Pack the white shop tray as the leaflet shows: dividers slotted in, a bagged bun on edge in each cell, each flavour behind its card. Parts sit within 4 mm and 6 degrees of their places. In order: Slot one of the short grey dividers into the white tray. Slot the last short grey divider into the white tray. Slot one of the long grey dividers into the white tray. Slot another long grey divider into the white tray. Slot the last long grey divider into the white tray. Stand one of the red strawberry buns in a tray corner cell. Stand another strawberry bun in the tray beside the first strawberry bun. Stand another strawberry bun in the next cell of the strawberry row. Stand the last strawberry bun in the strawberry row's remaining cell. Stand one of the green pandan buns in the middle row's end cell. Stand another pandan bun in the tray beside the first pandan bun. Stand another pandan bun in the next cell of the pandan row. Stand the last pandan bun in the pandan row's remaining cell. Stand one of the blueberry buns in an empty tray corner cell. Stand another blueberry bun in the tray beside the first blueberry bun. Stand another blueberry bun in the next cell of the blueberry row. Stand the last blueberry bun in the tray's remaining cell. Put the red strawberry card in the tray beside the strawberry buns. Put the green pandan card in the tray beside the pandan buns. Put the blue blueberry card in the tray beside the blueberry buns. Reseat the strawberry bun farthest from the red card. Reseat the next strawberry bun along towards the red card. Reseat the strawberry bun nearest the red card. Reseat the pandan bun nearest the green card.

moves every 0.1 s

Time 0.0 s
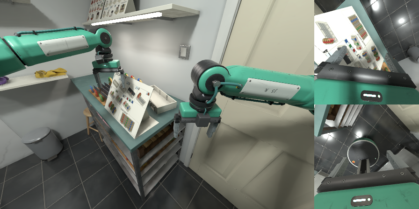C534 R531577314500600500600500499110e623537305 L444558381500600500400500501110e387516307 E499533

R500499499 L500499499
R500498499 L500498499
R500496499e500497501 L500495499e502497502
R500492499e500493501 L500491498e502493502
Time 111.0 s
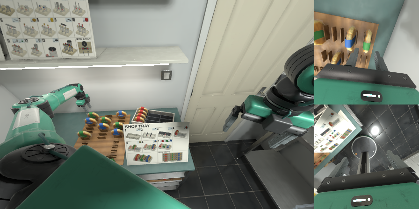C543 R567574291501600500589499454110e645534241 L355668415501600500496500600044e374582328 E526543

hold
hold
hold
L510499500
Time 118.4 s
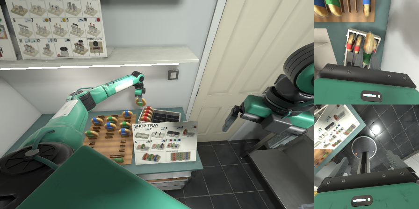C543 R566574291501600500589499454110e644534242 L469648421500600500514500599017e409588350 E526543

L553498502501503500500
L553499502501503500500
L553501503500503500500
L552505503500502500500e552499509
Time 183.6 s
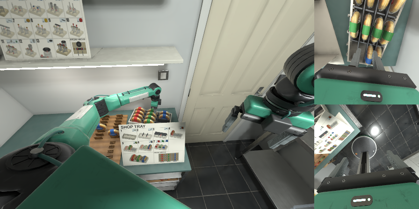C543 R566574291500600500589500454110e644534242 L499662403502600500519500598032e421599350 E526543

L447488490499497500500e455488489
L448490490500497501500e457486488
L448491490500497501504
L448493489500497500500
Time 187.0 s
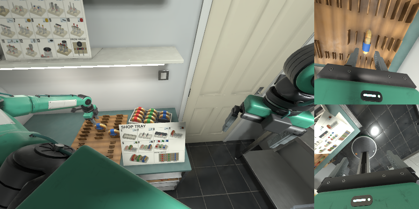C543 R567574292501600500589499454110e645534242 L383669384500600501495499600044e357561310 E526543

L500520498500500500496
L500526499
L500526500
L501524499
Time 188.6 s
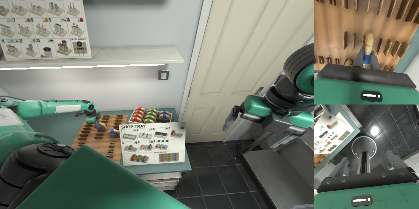C543 R567574292501600500589499454110e645534242 L383679384500600500495500600017e359568313 E526543

L505476499
L517480501500501500500
L530484503
L543485505500502500500
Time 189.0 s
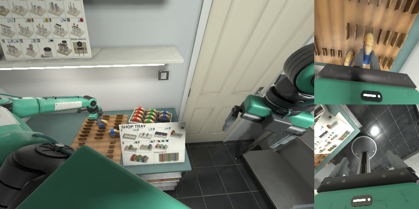C543 R567574292501600500589499454110e645534242 L392672385500600500497500600017e359565313 E526543

L550484506500503500500
L552484505500503500500
L552484505500503500500e512515516
L551484505500503500500e515516519
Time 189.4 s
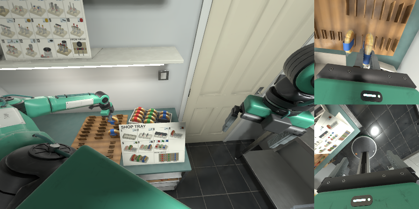C543 R567574292501600500589499454110e645534242 L414665388500600500501500600017e362571318 E526543

L552484506500503500500e517518520
L552486505500503500500
L552485505500503500500
L552485505500503500500
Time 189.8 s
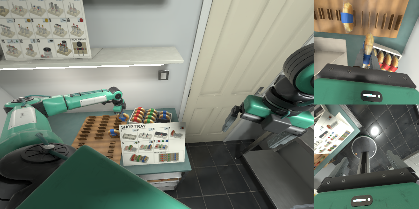C543 R566574292501600500589499454110e644534242 L437659390500600500506500600017e370579326 E526543

L553485506500504500500
L553485506500504500500
L552485505500503500500
L553485505500503500500e535513525
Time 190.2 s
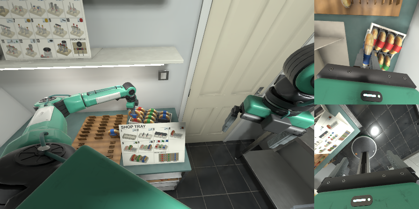C543 R566574291501600500589499454110e644534242 L460653392500600500511500599017e383586336 E526543

L552485505500503500500e538511525
L552485505500503500500e540509524
L553486505501503499500e543509523
L553490505501503500500e545508521
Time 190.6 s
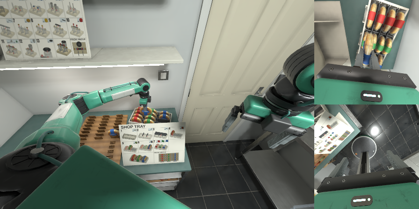C543 R566574291501600500589499454110e644534242 L483647395500600500516500599017e400590345 E526543

L553495504500503500500e548508520
L553501504500503500500e549508517
L552508503500503500500
L548514502500503500500
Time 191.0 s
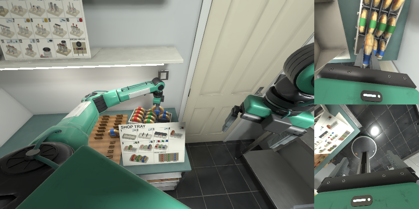C543 R566574291501600500589499454110e644534242 L503648396500600499520501598017e420594352 E526543

L541519501501502499500
L527520500501501499500
L513518499501501500500
L503510499
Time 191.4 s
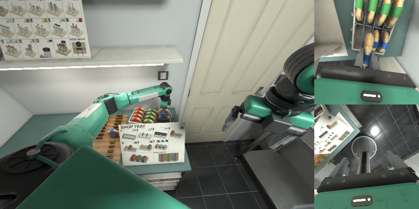C543 R566574291501600500589499454110e644534242 L516657396500600500522500597017e432598353 E526543

hold
hold
hold
hold
hold
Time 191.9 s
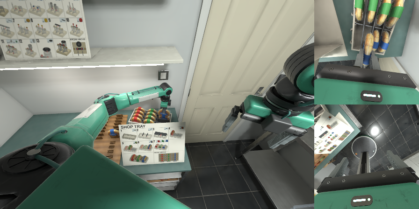C543 R566574291501600500589499454110e644534242 L516658396500600500522500597017e433598353 E526543

L499499498
hold
hold
L499499499
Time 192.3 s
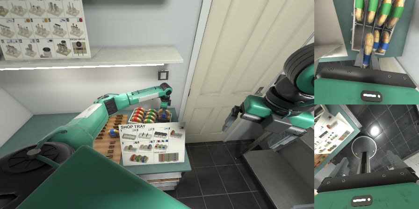C543 R566574291501600500589499454110e644534242 L516658396500600500522500597017e433599353 E526543

hold
hold
hold
L500507497498500499500
L501516496497500499500
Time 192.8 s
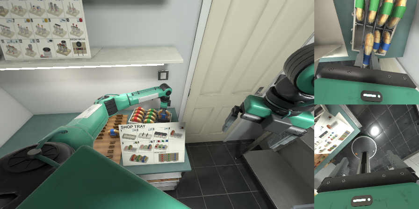C543 R566574291501600500589499454110e644534242 L516660396500600498522502597017e433599353 E526543

L501524497
L500529499
L499533499
L499532499500500499505
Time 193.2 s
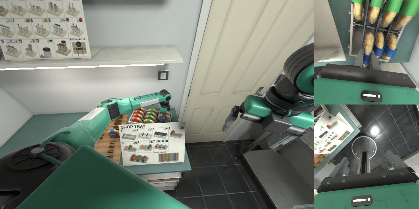C543 R566574291501600500589499454110e644534242 L516672396501600497522503597017e435604350 E526543

L499528498
L500521499e508505498
L500514499501500500497
L500509499
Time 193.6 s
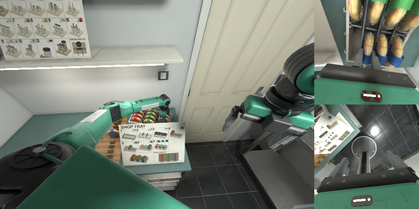C543 R566574291501600500589499454110e644534242 L516683396501600497522502597020e437607349 E526543

L499505498
hold
hold
L500499499500500500512
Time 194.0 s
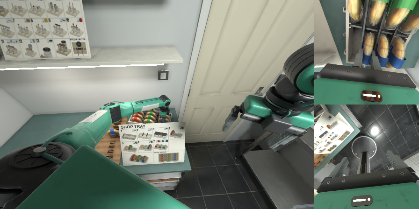C543 R566574291501600500589499454110e644534242 L516684395501600497522502597020e437608349 E526543

hold
hold
hold
L499497499
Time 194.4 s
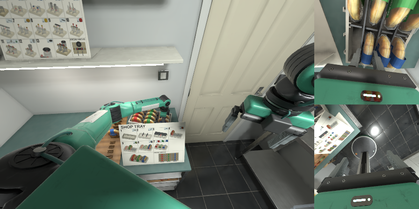C543 R566574291500600500589499454110e644534242 L516684395501600497522502597032e437608348 E526543

L499488500
L499478500
L498471499
L494468498
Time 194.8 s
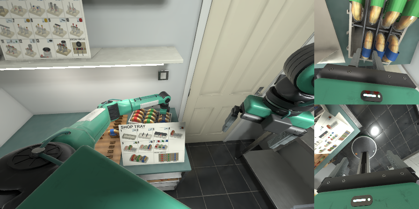C543 R566574291500600500589499454110e644534242 L516674396501600497522502597032e435605350 E526543

L484468496500499500500
L472470494500498500500
L461476492500497500500
L454481490500496500500
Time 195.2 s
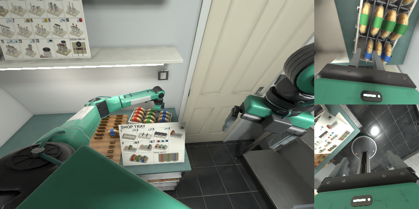C543 R566574291500600500589500454110e644534242 L502662393501600498519502598032e421600350 E526543

L451485489500496500500
L450488489500497501503
L450491487500497501500e457485486
L451492486500496500503
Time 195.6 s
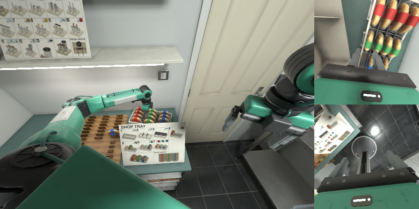C543 R566574291500600500589500454110e644534242 L480658389501600499513501599038e401595344 E526543

L451493484500496500500
L452494483500496500504
L451494483500496500500
L451495482500496500500
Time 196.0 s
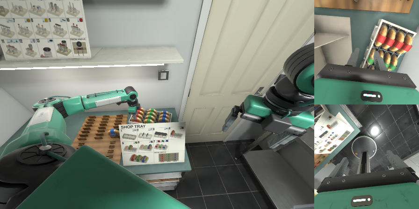C543 R566574291500600500589499454110e644534242 L461656384501600499508500600042e382587335 E526543

L452496482500496501500
L452498482500496501500
L452500482500497500500
L451502482500497500503
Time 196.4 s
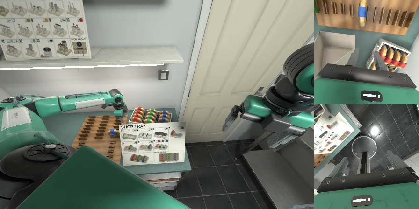C543 R566574292501600500589499454110e644534242 L437656376501600500502500600042e367576323 E526543

L453505482500496500500
L455510483500496500500
L462516485500497500500
L470521489501498501500
